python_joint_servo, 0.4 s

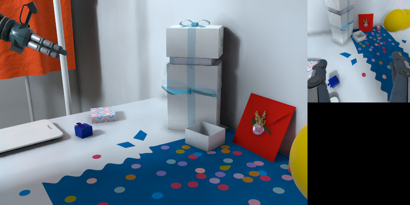R joints -94 51 24 127 -94 58 -134, 428 229 277, 80 -42 -44, -37 -91 18, 106, tips 0 -63 122, 10 62 123, -10 62 123. Torso joints 702. Camera 201 -658 424, 47 82 -32, 86 -50 -3
arm.servo_j([-1.638, 0.897, 0.427, 2.213, -1.638, 1.006, -2.338])
arm.gripper.move(0.106)
arm.move_thumb(0.000, -0.063, 0.122)
arm.move_index(0.010, 0.062, 0.123)
arm.move_middle(-0.010, 0.062, 0.123)
torso.move(0.702)

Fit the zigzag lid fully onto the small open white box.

arm.servo_j([-1.650, 0.915, 0.417, 2.207, -1.633, 1.002, -2.356])
torso.move(0.658)
